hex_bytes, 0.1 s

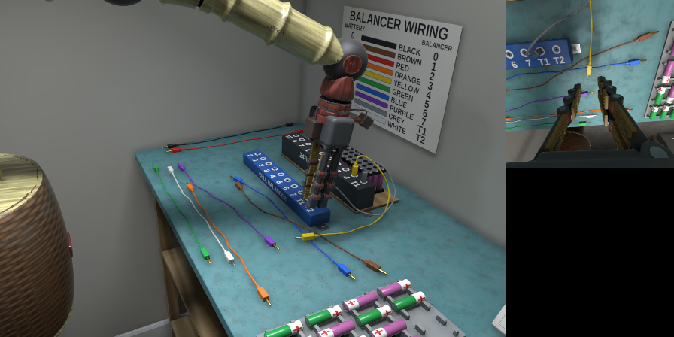R 125 456 777, -16 98 -7, 38 0 -92, 31. Base. Camera 576, 0 45 89, 100 0 0

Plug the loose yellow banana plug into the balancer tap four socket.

84780390B80382A81CD01800800800
